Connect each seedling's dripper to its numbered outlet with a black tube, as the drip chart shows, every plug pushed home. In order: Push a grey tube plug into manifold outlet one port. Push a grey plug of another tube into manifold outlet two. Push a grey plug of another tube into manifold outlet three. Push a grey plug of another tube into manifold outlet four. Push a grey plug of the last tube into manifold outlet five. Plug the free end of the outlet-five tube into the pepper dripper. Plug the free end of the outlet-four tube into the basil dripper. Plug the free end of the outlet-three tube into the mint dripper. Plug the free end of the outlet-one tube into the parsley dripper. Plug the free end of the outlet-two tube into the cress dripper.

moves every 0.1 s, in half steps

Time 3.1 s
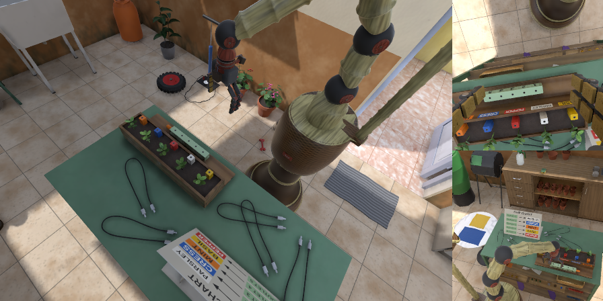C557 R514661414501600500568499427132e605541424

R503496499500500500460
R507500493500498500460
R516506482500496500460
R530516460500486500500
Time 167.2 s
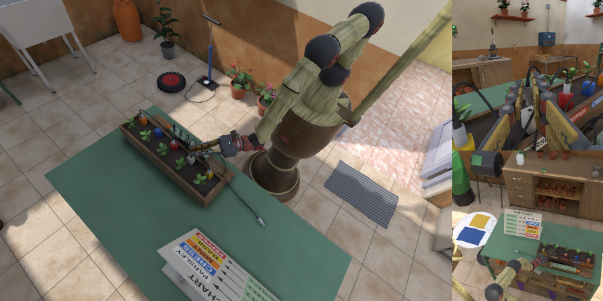C557 R488691370403499475475499597012e595600419

hold
hold
hold
hold
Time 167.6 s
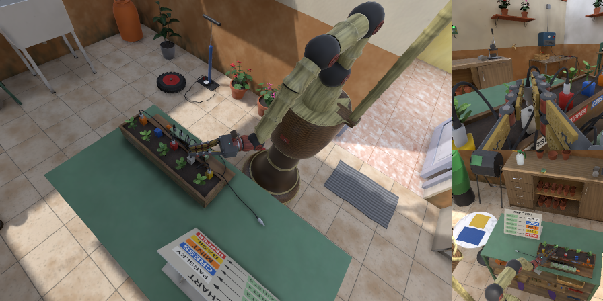C557 R488691370403499475475499597012e595600419

hold
hold
hold
hold
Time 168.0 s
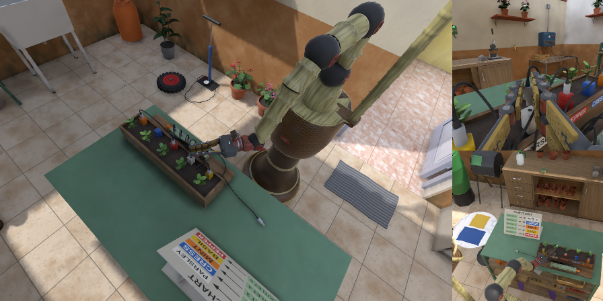C557 R488691370403499475475499597012e595600419

hold
hold
hold
hold
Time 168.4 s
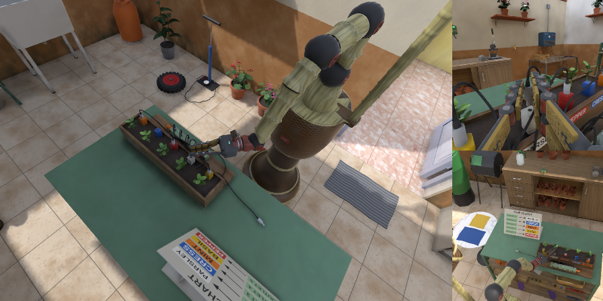C557 R488691370403499475475499597012e595600419

R501502506
R500508507
R500510507
R500508504
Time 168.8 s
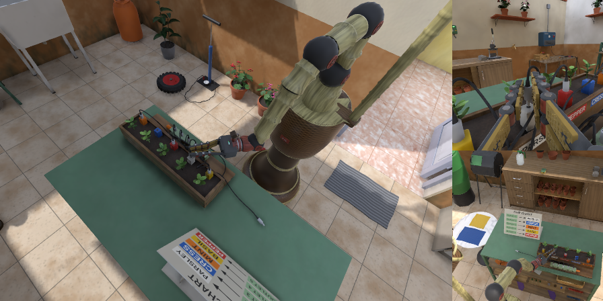C557 R488693371403499475475499597012e594601419

R501510503
R501508503
R501504503
R501502503
hold
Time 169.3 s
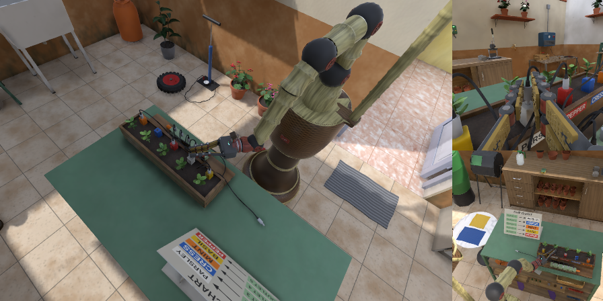C557 R488694371403498475475499597012e593603419

Re468490475
hold
hold
R501500503500500500500
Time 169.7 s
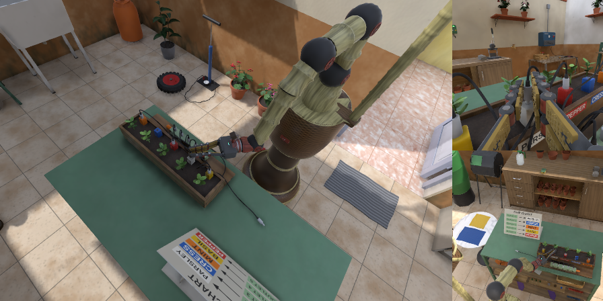C557 R488694371403499475475499597012e592602417

R501502503
R502512504
R503522502
R503528502
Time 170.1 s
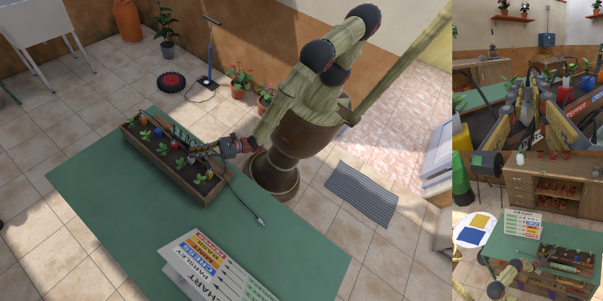C557 R488696371403497475475499597013e591604416

R503528502
hold
R502518504
hold
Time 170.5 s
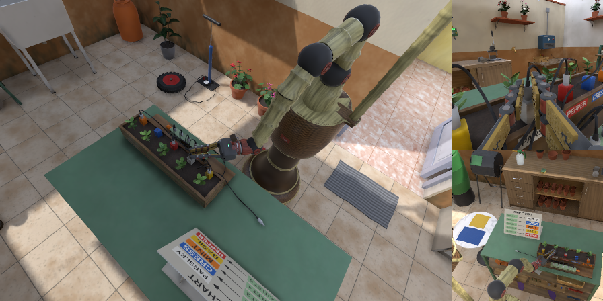C557 R488697371403496476476499597012e590606416

R502514504
R502508504
R501504503
R501502503
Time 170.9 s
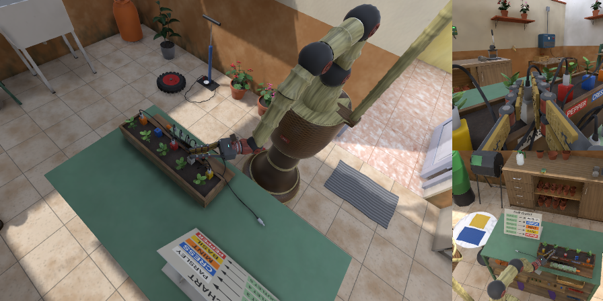C557 R488697371403497476476498597012e590605416

hold
hold
R502502504501500498513
hold
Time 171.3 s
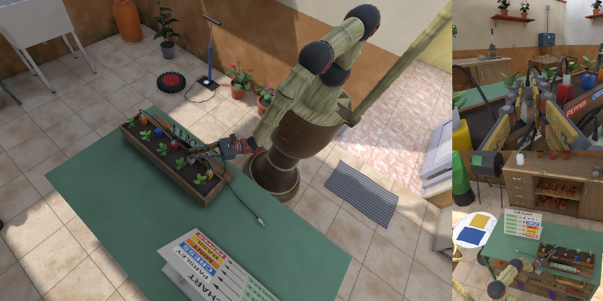C557 R488697371403498476476498597012e590605416

hold
hold
R501498503
Re485492490
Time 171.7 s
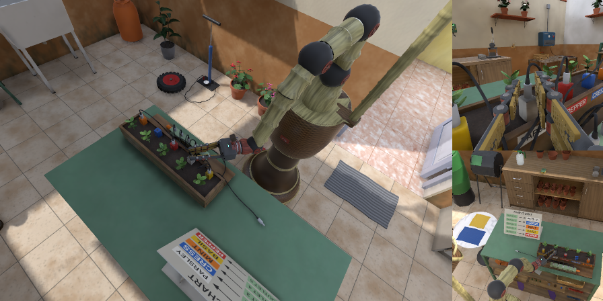C557 R488698371403498476476498597026e591604416

Re485496490
hold
R508494503500498500500
R523496508
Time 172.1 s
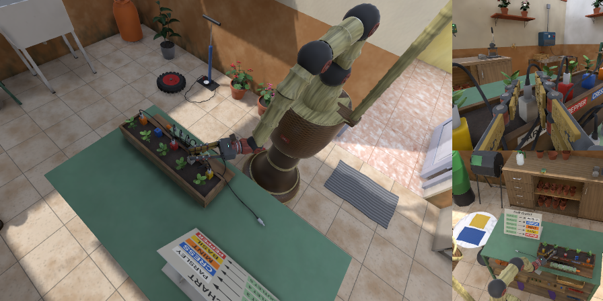C557 R488698371403498475475498597026e589603415

R548486514498496499500
R574474521498494499500
R597468511495490492500
R612468488491486477500
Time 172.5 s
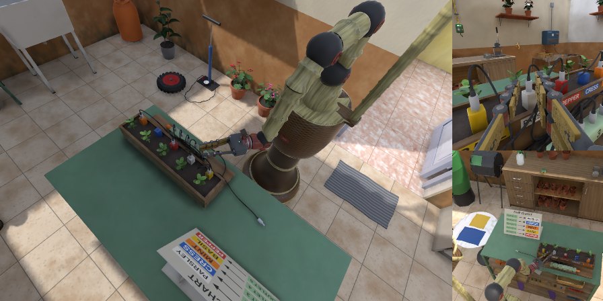C557 R502694374404501471471500596026e597595419

R614474466482486460500
R607480454478490446500
R601490448478496437500
R597494443482500432500
